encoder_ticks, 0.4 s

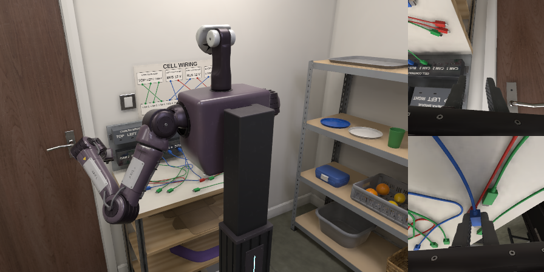R joints 74 44 -102 85 -62 22 8, 425 -145 47, -29 44 -85, -83 -55 0, 15. L joints -14 32 35 120 -71 -30 60, 487 368 209, 74 -18 -64, 23 97 0, 31. Torso joints 786. Base. Camera -787 538 792, 82 -45 -36, -49 -87 -2
2888,2548,886,3020,1347,2295,2134,15,1892,2415,2442,3418,1246,1709,2726,31,786,0,0,2048

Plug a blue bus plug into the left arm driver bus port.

2814,2631,957,3220,1449,2143,2404,0,1893,2416,2441,3417,1246,1709,2727,31,786,0,0,2048
